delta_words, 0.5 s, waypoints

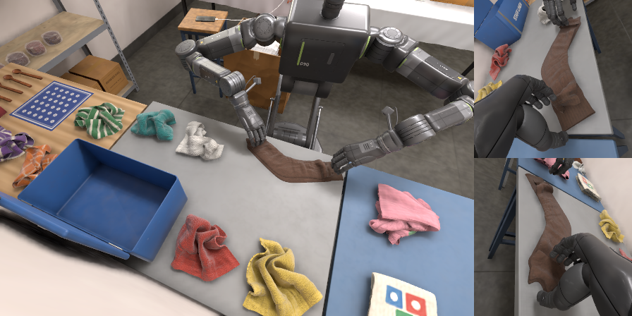R 69 699 563, 5 100 -6, 62 -8 -78, 60, tips 15 9 124, 21 84 125, 4 84 125, -13 85 121, -27 86 109. L 378 662 405, 0 100 0, 100 0 1, 55, tips 14 -12 125, 21 -82 125, 4 -82 126, -13 -82 122, -28 -85 109. Base. Camera 1514, 0 84 54, 100 0 0

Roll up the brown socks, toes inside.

R right 19 up 1 near 23 tipaway 3 tipleft 3 open 1t500502500i500499500m500499500r500500500l500499500 L right 0t500500500i500500500m500500500r500499500l500500500 B500500500
